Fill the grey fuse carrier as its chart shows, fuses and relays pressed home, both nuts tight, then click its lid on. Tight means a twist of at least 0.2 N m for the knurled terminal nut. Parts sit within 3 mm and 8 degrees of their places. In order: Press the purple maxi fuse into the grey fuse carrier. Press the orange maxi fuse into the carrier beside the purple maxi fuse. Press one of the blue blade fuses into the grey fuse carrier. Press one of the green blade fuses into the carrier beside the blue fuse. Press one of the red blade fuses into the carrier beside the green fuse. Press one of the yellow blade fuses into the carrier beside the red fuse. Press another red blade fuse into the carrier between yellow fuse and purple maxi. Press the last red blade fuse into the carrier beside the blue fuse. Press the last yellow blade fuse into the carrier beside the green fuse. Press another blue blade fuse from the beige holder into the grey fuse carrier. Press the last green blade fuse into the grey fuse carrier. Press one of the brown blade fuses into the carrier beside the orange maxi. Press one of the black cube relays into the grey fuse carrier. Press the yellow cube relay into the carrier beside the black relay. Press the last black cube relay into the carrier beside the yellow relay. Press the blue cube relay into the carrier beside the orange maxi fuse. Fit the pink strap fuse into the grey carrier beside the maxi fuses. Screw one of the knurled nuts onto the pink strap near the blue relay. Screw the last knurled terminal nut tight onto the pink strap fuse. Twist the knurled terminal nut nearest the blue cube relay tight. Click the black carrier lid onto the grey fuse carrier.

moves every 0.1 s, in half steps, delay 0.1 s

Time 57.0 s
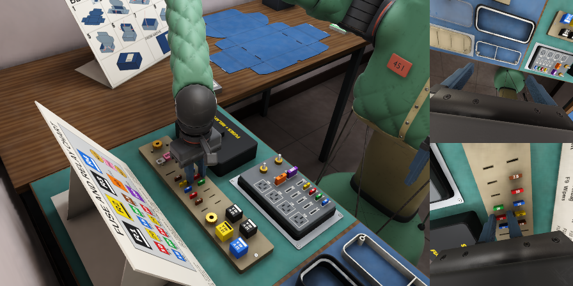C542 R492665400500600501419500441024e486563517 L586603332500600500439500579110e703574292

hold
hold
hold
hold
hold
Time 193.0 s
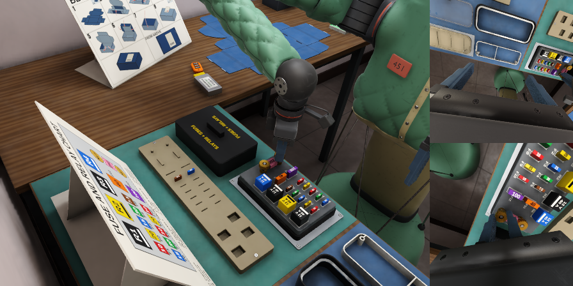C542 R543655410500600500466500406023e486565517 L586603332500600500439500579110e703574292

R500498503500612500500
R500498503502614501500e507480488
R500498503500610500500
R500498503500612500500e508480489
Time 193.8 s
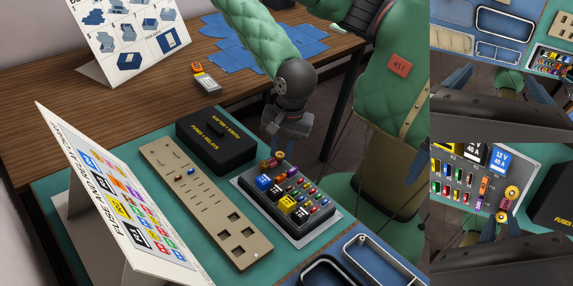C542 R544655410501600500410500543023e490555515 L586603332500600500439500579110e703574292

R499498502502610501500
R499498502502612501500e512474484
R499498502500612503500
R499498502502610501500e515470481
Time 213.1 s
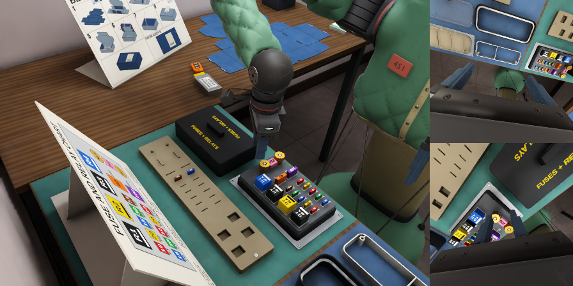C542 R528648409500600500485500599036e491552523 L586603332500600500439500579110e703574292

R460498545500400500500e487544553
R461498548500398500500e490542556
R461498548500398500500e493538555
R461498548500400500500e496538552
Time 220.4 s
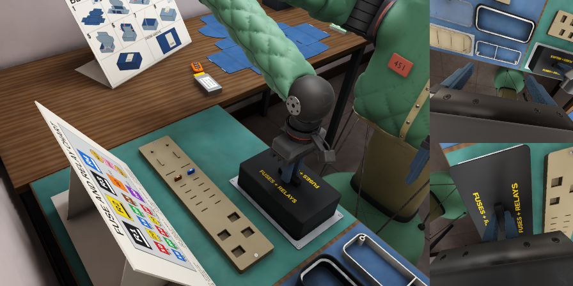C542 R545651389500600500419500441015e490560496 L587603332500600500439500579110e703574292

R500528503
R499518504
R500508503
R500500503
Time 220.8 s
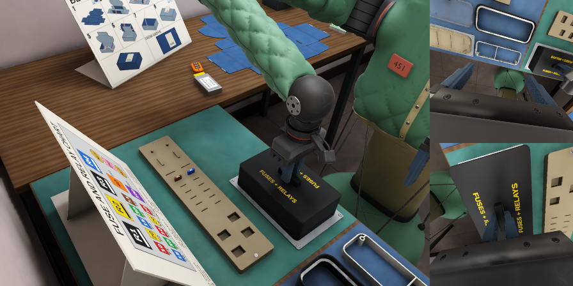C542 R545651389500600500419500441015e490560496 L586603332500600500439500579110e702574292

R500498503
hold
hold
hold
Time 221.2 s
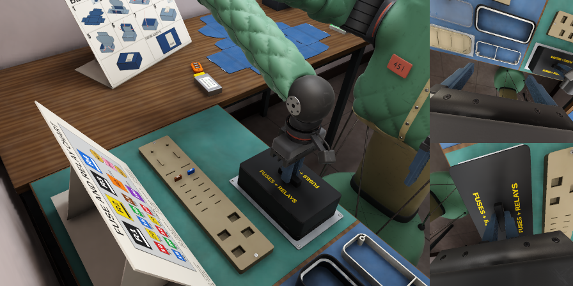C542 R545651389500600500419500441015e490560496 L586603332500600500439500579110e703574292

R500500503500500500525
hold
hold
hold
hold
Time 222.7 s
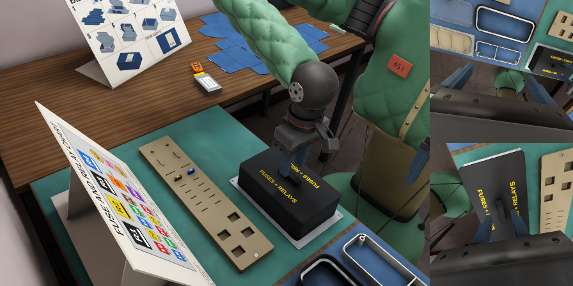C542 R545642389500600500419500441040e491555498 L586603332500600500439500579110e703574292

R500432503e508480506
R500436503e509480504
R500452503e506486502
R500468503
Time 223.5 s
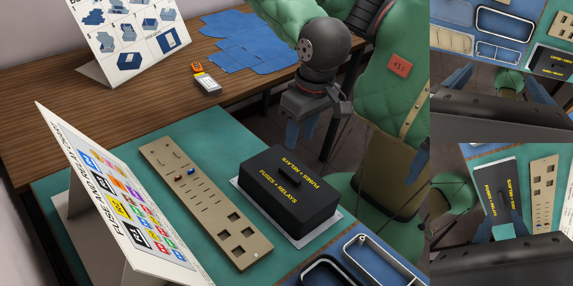C542 R545624389500600500419500441040e494547502 L586603332500600500439500579110e703574292

hold
hold
hold
hold
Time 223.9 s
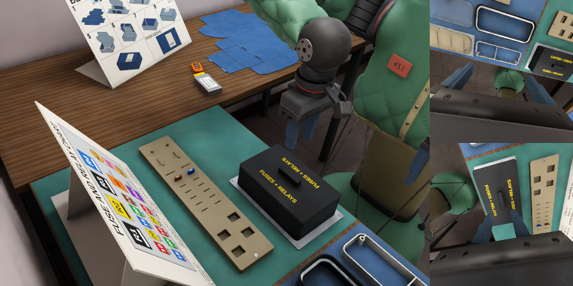C542 R545624389500600500419500441040e494547502 L586603332500600500439500579110e703574292

hold
hold
hold
hold
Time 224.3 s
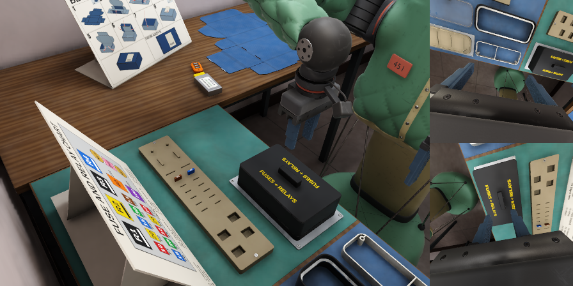C542 R545624389500600500419500441040e494547502 L586603332500600500439500579110e703574292

done
